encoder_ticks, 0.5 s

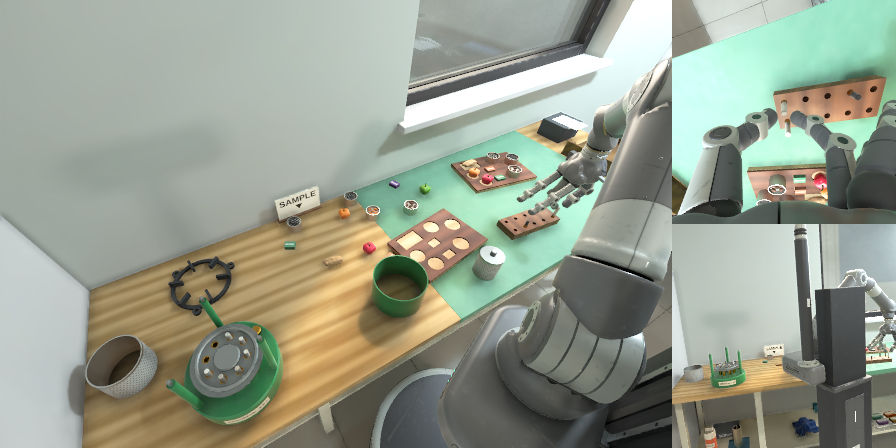R joints 81 47 -2 77 -17 65 -151, 149 -650 89, -1 0 -100, 63 78 0, 17, tips 0 -21 176, 30 124 157, 0 19 178, -30 124 157. Torso joints 736. Camera 184 353 767, 48 -50 -72, -74 -67 -4
2970,2586,2029,2927,1858,2791,326,17,0,-21,176,30,124,157,0,19,178,-30,124,157,736

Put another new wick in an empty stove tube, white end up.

2971,2598,2030,2932,1865,2768,333,16,0,-20,176,30,125,157,0,18,178,-30,125,157,736
